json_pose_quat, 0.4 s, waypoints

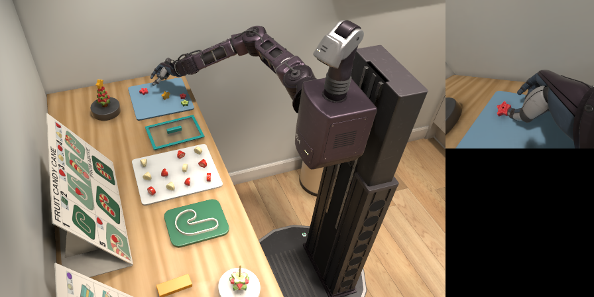R 475 -643 921, 74 0 -67, 0 -100 0, 21, tips 13 16 104, 12 62 106, 5 36 62, -8 34 55, -18 33 50. Base. Camera 619 842 1968, -20 -69 -70, -96 28 0
{"arm": {"position": [0.475, -0.643, 0.921], "rotation": [0.000, 0.914, -0.002, 0.406], "gripper": 0.021, "thumb": [0.013, 0.016, 0.104], "index": [0.012, 0.062, 0.106], "middle": [0.005, 0.036, 0.062], "ring": [-0.008, 0.034, 0.055], "little": [-0.018, 0.033, 0.050]}, "base": [0.000, 0.000, 0.000]}

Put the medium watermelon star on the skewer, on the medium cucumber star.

{"arm": {"position": [0.506, -0.642, 0.893], "rotation": [-0.002, 0.914, 0.002, 0.406], "middle": [0.005, 0.037, 0.062]}}
